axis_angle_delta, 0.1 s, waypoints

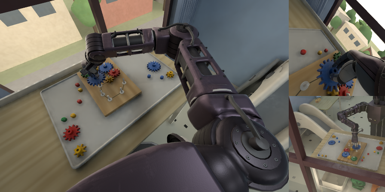R 525 44 108, 0 1 -100, 83 56 0, 15, tips 13 23 104, 20 50 105, 5 50 105, -8 36 47, -18 35 43. Base. Camera 113 -30 493, 47 -21 -86, -41 -91 0

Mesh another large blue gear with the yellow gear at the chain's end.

position: -0.1 0.0 -0.7; rotation: -0.40 0.91 -0.10 0.1; gripper: 0.1; thumb: 0.1 1.0 -0.3; index: -0.1 -0.6 -0.2; middle: 0.0 -0.5 -0.2; ring: 0.0 -0.1 0.1; little: 0.0 0.0 0.0
base: 0.0 0.0 0.0
